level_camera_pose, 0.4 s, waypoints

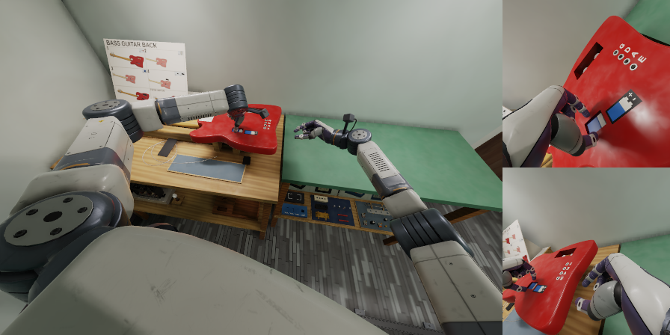R 192 472 532, -91 41 7, 8 0 100, 10, tips 15 29 125, 16 65 125, 6 44 74, -10 40 66, -21 39 59. L -64 482 586, -24 97 4, -17 0 -99, 17, tips 16 -25 124, 16 -69 125, 6 -45 63, -10 -43 56, -22 -42 51. Base. Head 26 53. Camera 1440, 0 80 60, 100 0 0
R548618383409541507508500600010t500500500i500500500m500500500r500500500l500500500 L484620396476597504483500401017t500500500i500500500m500500500r500500500l500500500 B500500500 E500500

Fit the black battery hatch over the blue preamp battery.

R548618383409540507507500600010i499500501 L484619396476597504484500401019t499502500i499499500m500501510r500503507l501503507 B500499500 E499500
